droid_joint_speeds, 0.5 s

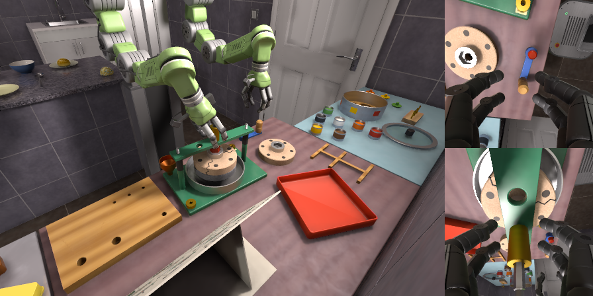R joints 2 4 61 44 75 -136 -117, 573 -117 188, 4 39 -92, -99 11 0, 57, tips 18 -37 147, 18 36 147, -18 36 147, -18 -36 147. L joints -3 -15 71 58 116 152 126, 492 173 172, 0 0 -100, -99 -11 0, 42, tips 18 29 146, 18 -29 147, -18 -28 147, -18 29 147. Torso joints 819. Base. Camera 1055 -492 590, -61 53 -59, 65 76 1

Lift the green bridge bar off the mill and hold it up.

[-0.01, 0.00, -0.12, 0.05, -0.10, 0.12, -0.12, 0.55, 0.000, 0.000, 0.000, 0.000, 0.000, 0.000, 0.000, 0.000, 0.000, 0.000, 0.000, 0.000, 0.00, 0.00, 0.00, 0.00, 0.00, 0.00, 0.00, 0.67, 0.000, 0.000, 0.000, 0.000, 0.000, 0.000, 0.000, 0.000, 0.000, 0.000, 0.000, 0.000, 0.000, 0.000, 0.000, 0.000]
